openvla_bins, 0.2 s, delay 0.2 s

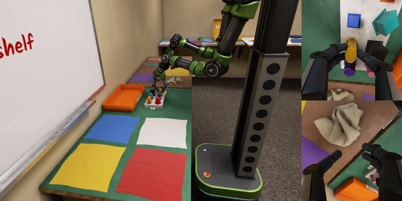R 167 -285 1546, 6 89 45, 55 35 -76, 43, tips 0 -30 145, 12 30 147, -12 30 147. L 70 -75 1333, 10 89 46, -97 -1 23, 16, tips 0 16 145, 12 -17 147, -12 -17 147. Base. Camera 614, -6 -89 -46

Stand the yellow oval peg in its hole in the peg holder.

128 128 128 128 128 128 88 128 128 128 128 128 128 128 128 128 127 130 129 128 128 128 3 128 128 128 128 128 128 128 128 128 128 128 128
